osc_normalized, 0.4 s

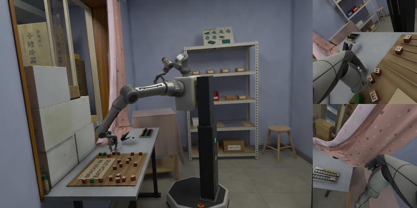R 407 -240 484, 0 0 -100, 100 0 0, 104, tips 9 -10 133, 25 112 135, 7 113 135, -11 113 131. L 496 509 55, 0 0 -100, 2 100 0, 17, tips 15 -27 134, 17 -74 135, 7 -47 80, -11 -44 71. Base. Camera -474 1725 598, 43 -89 -14, -90 -42 -7

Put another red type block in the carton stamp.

[0.000, 0.000, 0.000, 0.000, 0.000, 0.000, -1.00, 0.000, 0.000, 0.000, 0.000, 0.000, 0.000, 0.000, 0.000, 0.000, 0.000, 0.000, 0.000, -0.006, 0.001, -0.111, 0.003, -0.010, 0.001, 0.90, 0.002, -0.021, -0.005, 0.004, 0.020, -0.005, -0.003, 0.001, -0.009, 0.000, 0.000, 0.000, 0.000, 0.000, 0.000]
